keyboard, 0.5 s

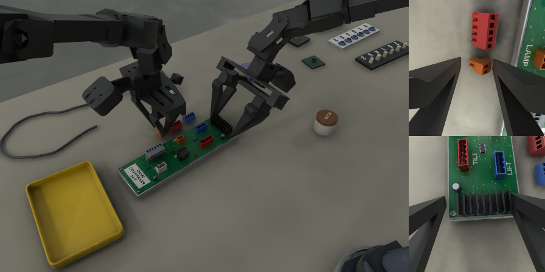R 43 480 492, -48 78 -40, -62 3 79, 56. L -83 486 487, 2 100 -1, 61 -2 -79, 29. Camera 506, 0 72 69, 100 -1 0

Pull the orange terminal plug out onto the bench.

L> d2 r15 s3 i1 l1
